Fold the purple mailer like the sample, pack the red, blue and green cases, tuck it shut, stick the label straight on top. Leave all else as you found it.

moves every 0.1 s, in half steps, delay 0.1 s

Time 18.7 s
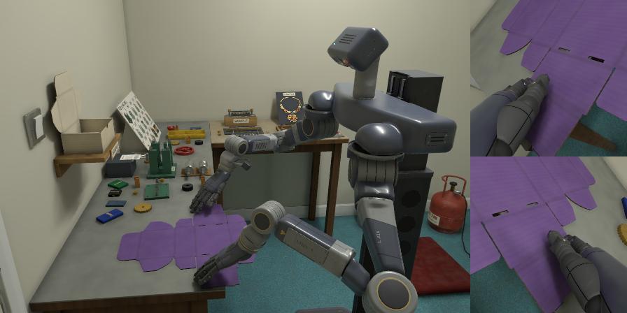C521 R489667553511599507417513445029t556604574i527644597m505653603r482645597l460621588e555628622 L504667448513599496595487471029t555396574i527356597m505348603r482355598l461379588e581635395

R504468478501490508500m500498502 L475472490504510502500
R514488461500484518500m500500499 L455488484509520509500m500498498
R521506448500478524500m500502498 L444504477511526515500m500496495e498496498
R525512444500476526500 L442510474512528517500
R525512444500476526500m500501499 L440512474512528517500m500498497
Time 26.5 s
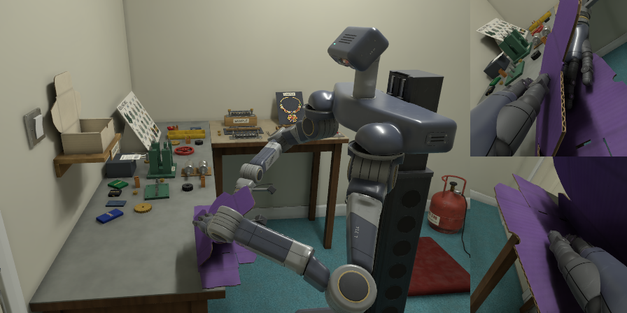C521 R502678517490596475448473419030t555604574i527644596m504655600r482645596l460622585e553627622 L491658475493597525527526407030t557397574i527356597m505347602r482355598l460379587e563634400

L461476492
Rr500493507 L439464488t498499501
Rm501489511r500492508 L424458479l499497496e435454508
Rm500489512 L422470456e447456505
Rr500493507 L430488433500498502500t502500500e465468505
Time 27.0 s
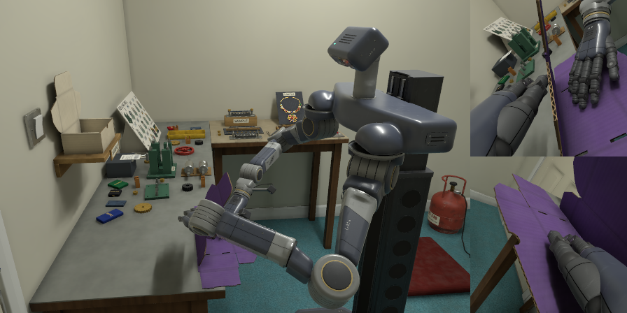C521 R502678517490596475448473419030t555604574i527643597m504654601r482645597l460622585e553627622 L476650470493597525527526407029t555396575i527356597m505347602r482355598l461380589e550625402

Rm500488512 L437498420500496502500t503501499
Rm501489511r500493508 L444504416500496500500t501500499
L456514411498494500500t499499500
Rm501489511r500493508 L469522407498492502500t499500500
Rr500493507 L479526406500490502500e498490496
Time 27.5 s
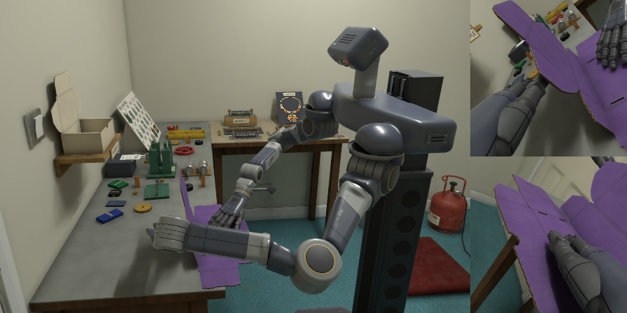C521 R502678517490596474448473419030t555604574i527643597m504654602r482644598l460622585e554626622 L461651448492597525531526408029t556396574i527356597m505347602r482355598l460379588e545620403

L484528410500490500500t499500500e496486496
L489524427498490500500t500499500e494488497
Rm501488511 L493516451498494500500
Rr500494506 L496506476
Lt497499500
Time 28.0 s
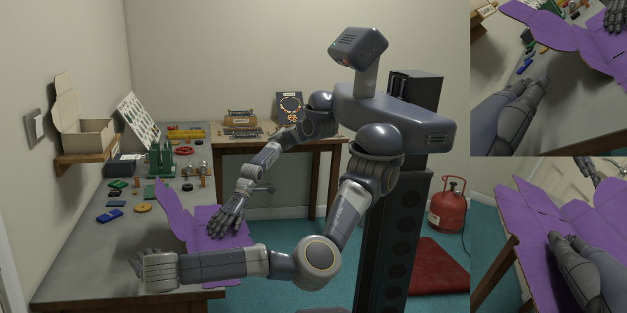C521 R502678517490596474448473419029t555604574i527643597m504653602r482644598l460622585e554627622 L457657428490597524537526411029t557396574i527356597m505347602r482355598l460379588e543618403

Lt495498500
Lt496499500
Rr500495506 Lt501500500
Lt502501500
Lt503501500
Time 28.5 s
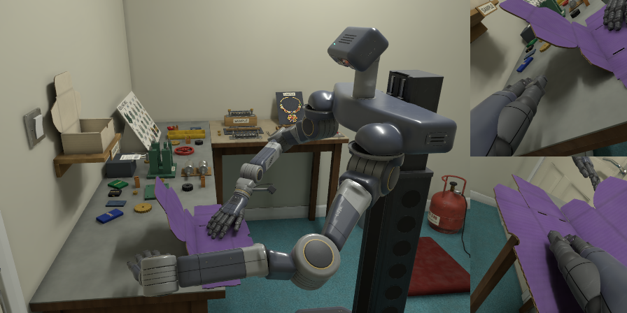C521 R502678517490596474448473419029t555604574i527643597m504653602r482644598l460622585e554627622 L457657428490597524537526411028t553395574i527356597m505347602r482355598l460379588e543618403

L500500502
Rr500494506
hold
hold
R506494505m501488512r500495505 L526496504498498500500
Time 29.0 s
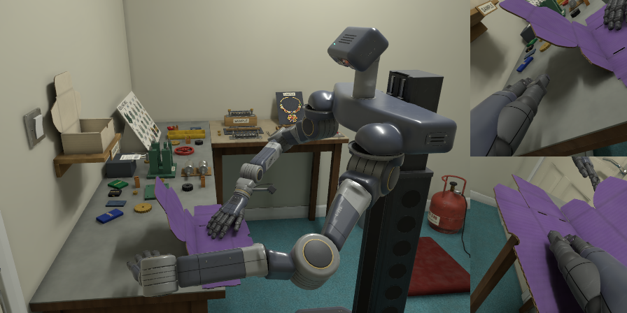C521 R502678517490596474448473419029t555604574i527643597m504653602r482644598l460622585e554627622 L457658428490597524537526411029t556396574i527356597m505347602r482355598l460379588e543618403

R504472504509498495500 L554494507
R492456495508488497500r500497503 L584492508496496498500
R479448484506476499500m500492507r500503497 L602490510496496498500e594532463
R466450477502466502500m499506495r500505495e419424484 L608490510496496498500e599526469
R460454474500464502500m499511489e436456474 L609492512494496495500e596526481
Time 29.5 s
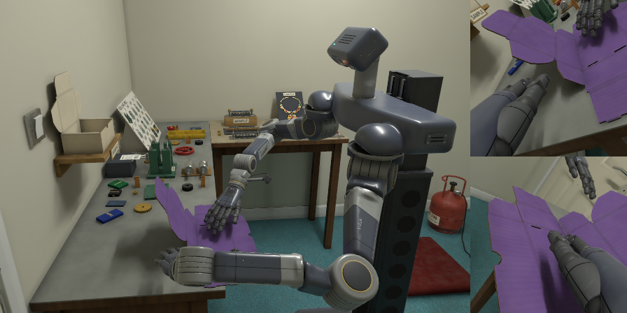C521 R498667515494597478462477410024t555604574i527643597m505642613r482643600l460622585e540613621 L478656430491598520541522411029t556396574i527356597m505347602r482355598l460379588e566626394

R458456474500464502500m499511489 L609494518494498495500e593528491
R458458472498462504500 L608498524496498498500e591528499
R460458472498462504500 L603510536496498498500
R462460474500464502500 L596522549496498496500
R468468479500470502500 L585530560498498496500
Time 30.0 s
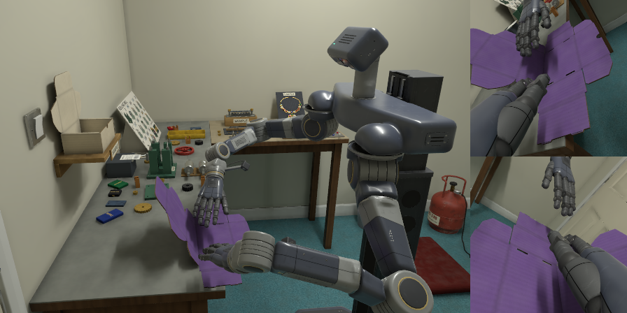C521 R487656508499597476492476403029t555604574i527643597m504653602r482645598l460622585e529612613 L504657436492599515544517412029t556396574i527356597m505347602r482355598l460379588e586633394

R477476486498478502500 L578536566e569538537
R488488495 L576538569500498498500e568534543
R498496500500498502500 L576536569498498498500e568532549
L570532565e564524546
L563530560498500500500e560480504
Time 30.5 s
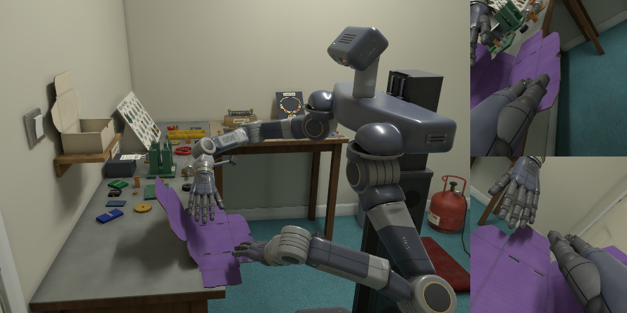C521 R483652505501597476506476403029t555604574i527643597m504653602r482645598l460622585e522612605 L527667456493599513546515412029t556396574i527356597m505347602r482355598l460379588e610645408

L561532558e548416442
L569538561e531388423
L567534557500498498500e515414447
L552524545e505450472
L531514529e499476486
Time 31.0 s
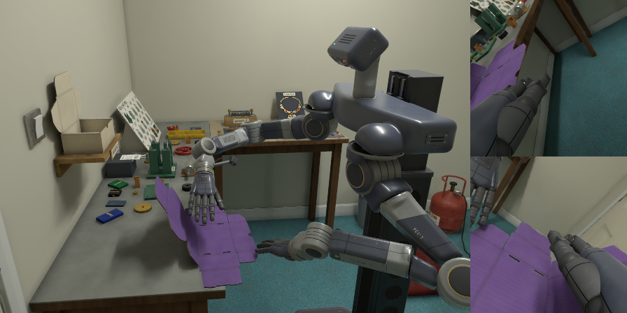C521 R483652505501597476505476403029t555604574i527643597m504653602r482645598l460622585e522612605 L543676471494599512547514413029t556396574i527356597m505347602r482355598l460379588e618625396

L515506511e497490494
hold
L502500500
hold
Rt501499501i499496504m500499501
Rt502491507i493476521m500479516r500493507l500499502
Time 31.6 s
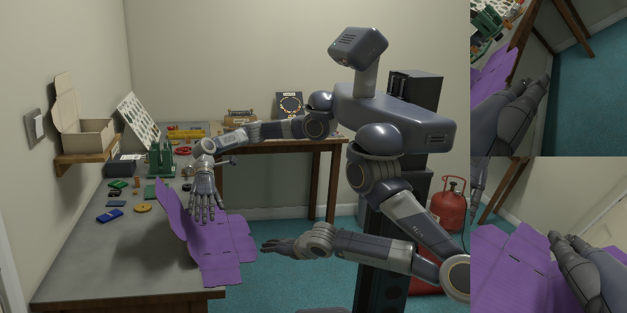C521 R483652505501597476505476403029t555604574i527643597m504653602r482645598l460622585e522612605 L544677472494599512547514413029t556396574i527356597m505347602r482355598l460379588e618623395

Rt497478513i490445531m499432522r502450523l502480515
Rt487465512i493419522m501401490r506408503l510437514
Rt474457503i498430507m502420459r507410463l516421484
Rt472463495i500460497m503462452r505449451l513444461
Rt479475493i500485497r502487468l509480463
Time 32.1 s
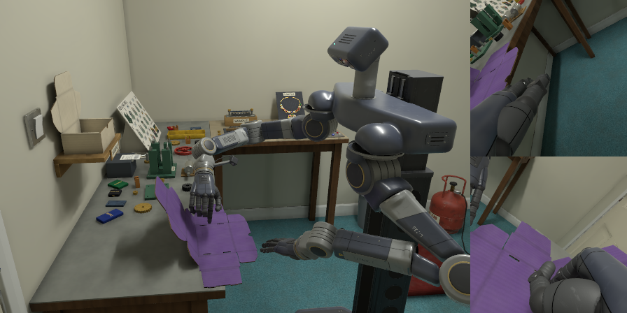C521 R483652505501597476505476403000t533557585i517553626m506546583r489541580l475541578e522612605 L544677472494599512547514413029t556396574i527356597m505347602r482355598l460379588e618623395

Ri500494498l503498483
Rt497498497i500498500r500500494
R502508500t499499499i500498500r500501495l500500498
R504524500500498500500t499499499
R504540502r500500499e504518496
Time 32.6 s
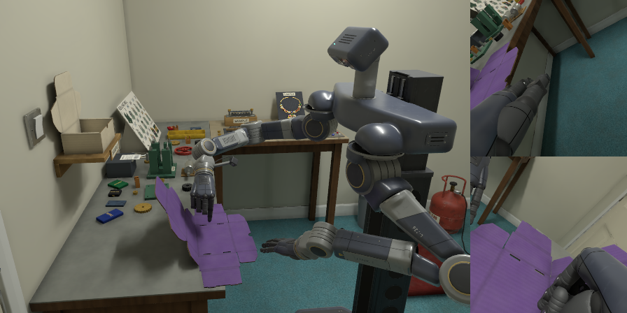C521 R483653505501597476506476403000t522545581i517549625m506544575r490540567l477539560e523612605 L544677472494599512547514413029t556396574i527356597m505347602r482355598l460379588e618623395

R504550502500498500500e506522497
R504546502e507524495 L499508510500498500500e490506499
R504536502e507520495 L496524526500494500500e476518500
R502526502 L490534541500492500500e459536504
R502520502 L481534554500492500500e445554511
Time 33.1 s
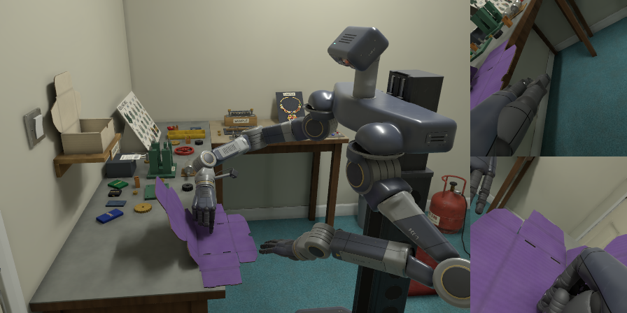C521 R484665506502597475507475403000t521544580i518546624m506544575r490540566l477539560e524619604 L543681477494599512550513414029t556396574i527356597m505347602r482355598l460379588e613627395

R502520502 L472520560502494502500e436554514
L471496555504496502500e442546517
Ri500502501 L472468542506496505500e460534516
L472444521507494507500e479520512
Ri499503501 L463434505508494505500e479516508
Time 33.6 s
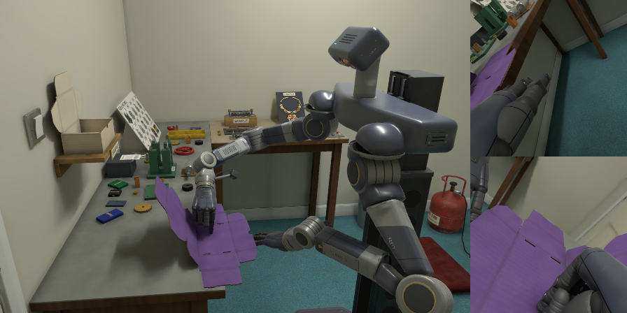C521 R483665506501597474507474404000t521544580i518546624m506544575r490540566l477539560e525619604 L536680489491599514553517417029t556396574i527356597m505347602r482355598l462380589e601637398

Ri499503501 L450438497504494502500l498497495e465520511
Ri499504501 L437456490502496502500l497496495e451518511
L425480485l497496494e445514507
L427500483500498500500l495496493e451508503
R502520500i499505502 L441516484l495496493e467504505
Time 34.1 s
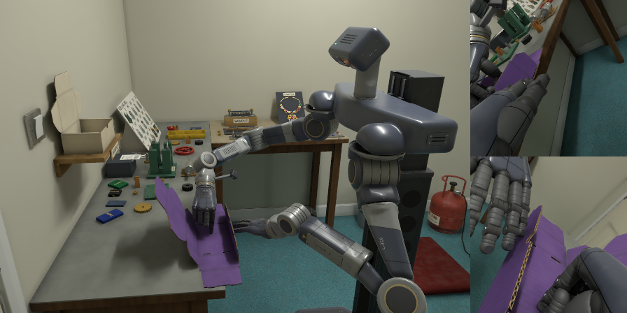C521 R484665506501597474507474404000t521544580i517546624m506544575r490540566l477539560e525619604 L520669488489598517556520420029t556396574i527356597m505347602r482355598l463379588e589642401

L463518486l495497494
L483510492l494498494
L497494488500500500500
Ri499504501 L510478475r498500500
Ri499503501 L514462453498504498500l497500498
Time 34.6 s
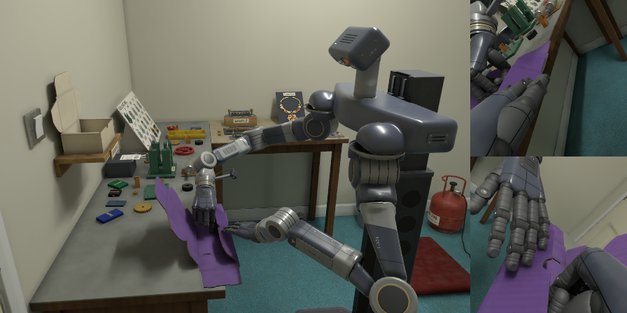C521 R484665506502597474507474404000t521544580i517547624m506544575r490540566l477539560e525619604 L516669485488598517555521419029t556396574i527356597m505347602r483355598l459376581e588641400

Ri500502501 L511450429496508498500
L504446412496510496500l499500500
Ri499505502 L499446405496512496500l501501503
L487460402494514495500r499500500l503501504
L471480403494516495500l503501504
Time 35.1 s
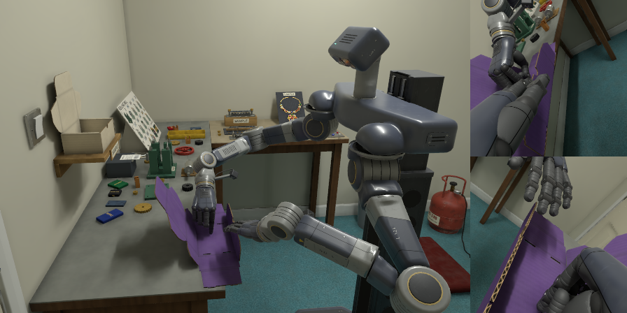C521 R483665506502597474507474404000t521544580i517546624m506544575r490540566l477539560e525619604 L517656462492599515547517413029t556396574i527356597m505347602r482355597l458376583e594627390

Ri499506502 L459496404494516497500
L453506405494516497500
Ri499507502 L446512413492518497500e451474487
L435516425492516497500e433470490
L419522448494514497500e418480500
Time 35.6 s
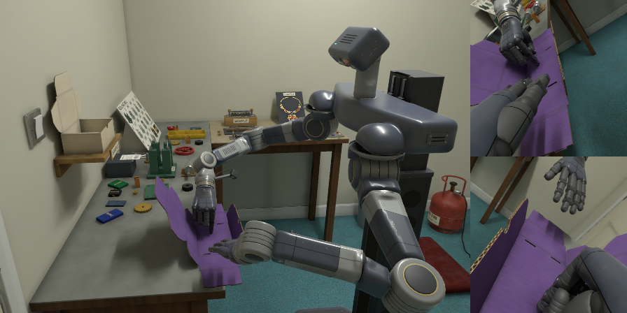C521 R483665506502597474507474404000t521544580i517547624m506544575r490540566l477539560e525619604 L503658438496599510533511406029t556396574i527356597m505347602r482355597l460377585e583621388

L406526471496510498500e403486511
Ri498508502 L401530485496508500500e398486520
L401530489496508500500e399486531
L413528490496508500500e408488535
L434520492496506502500e431488530
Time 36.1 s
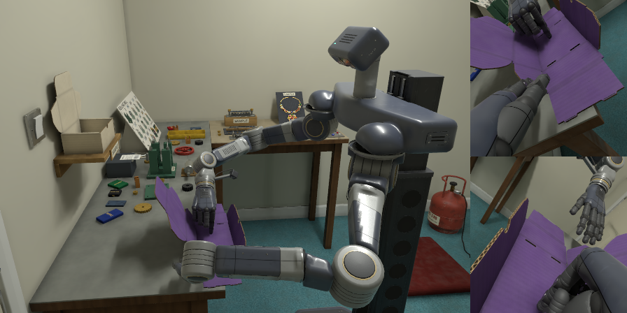C521 R483665506502597474507474404000t521544580i517547624m506544575r490540566l477539560e525619604 L478665432499600508524508403029t556396574i527356597m505347602r482355597l460377585e556617394

Ri498509503 L460512494
hold
hold
hold
Ri498509503
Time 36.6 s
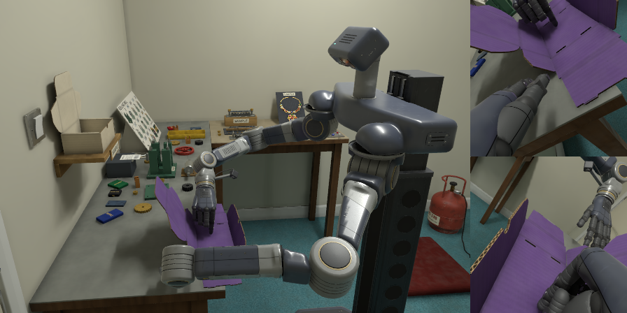C521 R484665506502597474507474404000t521544580i517548624m506544575r490540566l477539560e525619604 L473667432498600507523507403029t556396574i527356597m505347602r482355597l460377585e551616396

Ri498510503
Ri498509502 L500502500
Ri498508502 L498502498
Ri498509502 L498502498
Ri499507502
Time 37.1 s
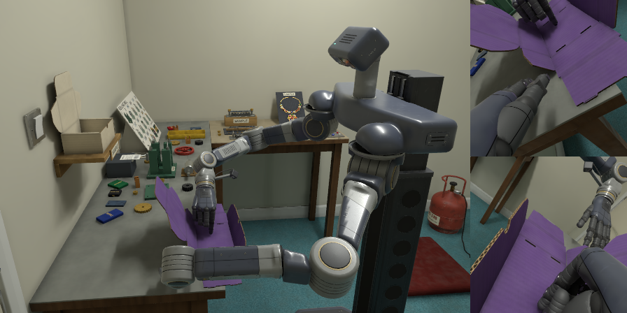C521 R484665506502597474507474404000t521544580i517548624m506544575r490540566l477539560e525619604 L472667431498600507523507403029t556396574i527356597m505347602r482355597l460377585e551616396

Ri498512503
Ri499507503
Ri498512504 L500500502
Ri499506502 L500504520500498500500
Ri498508502 L504508541500496500500
Ri498507502 L521506550498492498500
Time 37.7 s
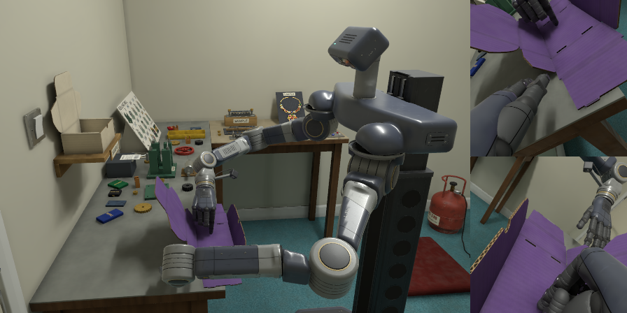C521 R483665506502597475507474404000t521544580i517547624m506544575r490540566l477539560e525619604 L473668436498600507524507403029t556396574i527356597m505347602r482355597l460377585e552618397

Ri498509502 L541504550496488498500
Ri498508502 L560498540494482499500e557506473
L572494529494476497500e567498468
Ri498509502 L570492529494472497500
L561492534494468497500
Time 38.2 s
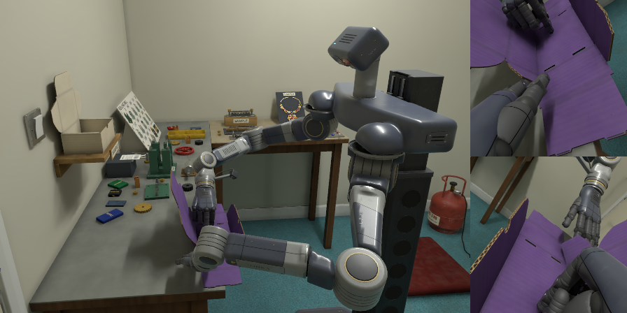C521 R484665506502597475507474404000t521544580i517547624m506544575r490540566l477539560e525619604 L488667446500600501543501410029t556396574i525357597m505347602r482355597l460377585e567619390

Ri498510503 L552492543498468498500
L547492551500468498500i503500500
L549492559500470500500
L548492563500472500500i504499499
L532500567496474504500i502499499m500501501
